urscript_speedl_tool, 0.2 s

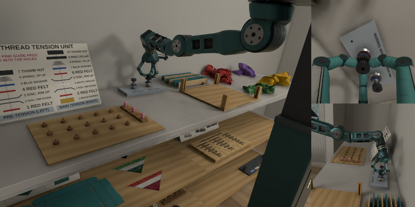R -11 351 1275, -2 100 4, -33 3 -94, 28, tips 0 -23 136, 19 11 135, -19 11 136. Base. Camera 431, 3 37 93, 100 -9 0

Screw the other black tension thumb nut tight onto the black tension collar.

speedl(in_tool([-0.041, 0.007, 0.000, 0.02, -0.06, -0.33]), a=5)
rq_move(200)
set_thumb([0.000, -0.005, 0.001])
set_index([0.011, 0.009, 0.001])
set_middle([-0.008, 0.008, 0.002])
set_base([0.000, 0.000, 0.00])
